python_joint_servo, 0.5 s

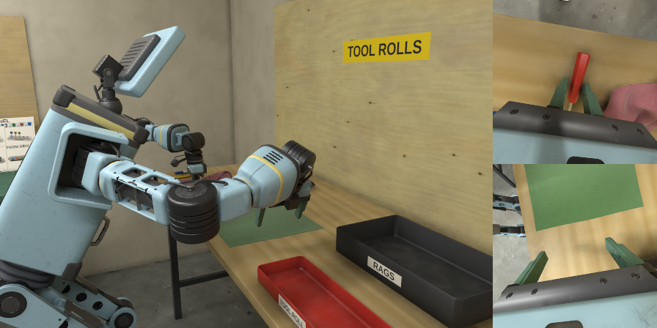R joints 102 66 -63 95 108 -86 -62, 516 -340 103, 2 47 -88, 100 -1 1, 110. L joints 112 57 -89 118 82 -86 -123, 451 261 14, 0 0 -100, 8 100 0, 29. Torso joints 346. Base. Camera 50 -1236 501, 37 90 -24, 92 -39 -2
right.servo_j([1.782, 1.160, -1.105, 1.660, 1.884, -1.497, -1.089])
right.gripper.move(0.110)
left.servo_j([1.962, 0.999, -1.561, 2.065, 1.439, -1.503, -2.152])
left.gripper.move(0.029)
torso.move(0.346)
base.move(0.000, 0.000, 0.000)

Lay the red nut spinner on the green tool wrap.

left.servo_j([1.962, 0.998, -1.560, 2.063, 1.440, -1.504, -2.152])
left.gripper.move(0.016)
